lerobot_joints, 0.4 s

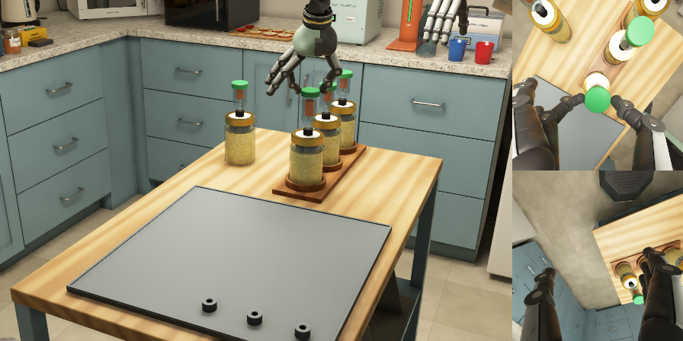R joints -36 135 38 111 -69 29 55, 492 -323 332, 0 0 -100, 0 100 0, 126, tips 0 -75 145, 23 74 147, 0 74 147, -23 74 147. L joints 112 18 -118 88 -57 15 -152, 624 50 248, 17 -17 -97, -70 -71 0, 38, tips 0 29 145, 23 -90 138, 0 -27 146, -23 -90 139. Torso joints 840. Base. Camera -146 1094 615, 61 -68 -40, -74 -67 1
{"right_j1.pos": -36.2, "right_j2.pos": 134.6, "right_j3.pos": 37.8, "right_j4.pos": 111.4, "right_j5.pos": -68.9, "right_j6.pos": 29.0, "right_j7.pos": 54.7, "right_grip.pos": 100, "right_thumb_x.pos": 0.0, "right_thumb_y.pos": -75.3, "right_thumb_z.pos": 145.1, "right_index_x.pos": 23.0, "right_index_y.pos": 73.6, "right_index_z.pos": 146.7, "right_middle_x.pos": 0.0, "right_middle_y.pos": 73.6, "right_middle_z.pos": 146.7, "right_ring_x.pos": -23.0, "right_ring_y.pos": 73.6, "right_ring_z.pos": 146.7, "left_j1.pos": 111.6, "left_j2.pos": 18.2, "left_j3.pos": -117.9, "left_j4.pos": 88.0, "left_j5.pos": -56.7, "left_j6.pos": 14.6, "left_j7.pos": -151.9, "left_grip.pos": 30, "left_thumb_x.pos": 0.0, "left_thumb_y.pos": 29.0, "left_thumb_z.pos": 144.7, "left_index_x.pos": 23.0, "left_index_y.pos": -89.7, "left_index_z.pos": 138.3, "left_middle_x.pos": 0.0, "left_middle_y.pos": -26.6, "left_middle_z.pos": 146.4, "left_ring_x.pos": -23.0, "left_ring_y.pos": -89.8, "left_ring_z.pos": 138.8, "t1.pos": 839.9, "forward.pos": 0.0, "left.pos": 0.0, "turn_left.pos": 0.0}

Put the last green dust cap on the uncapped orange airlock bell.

{"right_j1.pos": -36.2, "right_j2.pos": 134.6, "right_j3.pos": 37.8, "right_j4.pos": 111.4, "right_j5.pos": -68.9, "right_j6.pos": 29.0, "right_j7.pos": 54.7, "right_grip.pos": 100, "right_thumb_x.pos": 0.0, "right_thumb_y.pos": -75.3, "right_thumb_z.pos": 145.1, "right_index_x.pos": 23.0, "right_index_y.pos": 73.6, "right_index_z.pos": 146.8, "right_middle_x.pos": 0.0, "right_middle_y.pos": 73.6, "right_middle_z.pos": 146.8, "right_ring_x.pos": -23.0, "right_ring_y.pos": 73.6, "right_ring_z.pos": 146.8, "left_j1.pos": 111.5, "left_j2.pos": 18.3, "left_j3.pos": -118.0, "left_j4.pos": 87.9, "left_j5.pos": -56.6, "left_j6.pos": 14.6, "left_j7.pos": -152.1, "left_grip.pos": 18, "left_thumb_x.pos": 0.0, "left_thumb_y.pos": 25.5, "left_thumb_z.pos": 143.8, "left_index_x.pos": 23.0, "left_index_y.pos": -89.1, "left_index_z.pos": 138.8, "left_middle_x.pos": 0.0, "left_middle_y.pos": -21.5, "left_middle_z.pos": 145.4, "left_ring_x.pos": -23.0, "left_ring_y.pos": -90.1, "left_ring_z.pos": 138.6, "t1.pos": 839.9, "forward.pos": 0.0, "left.pos": 0.0, "turn_left.pos": 0.0}
